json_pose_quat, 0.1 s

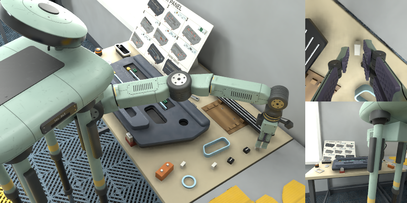R 620 -584 877, 0 0 -100, -94 -34 0, 24. Base. Camera -319 -746 1903, 57 45 -69, 62 -78 0
{"arm": {"position": [0.620, -0.584, 0.877], "rotation": [0.001, -0.820, 0.573, 0.000], "gripper": 0.024}, "base": [0.000, 0.000, 0.000]}

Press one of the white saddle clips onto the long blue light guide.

{"arm": {"position": [0.618, -0.584, 0.871]}}
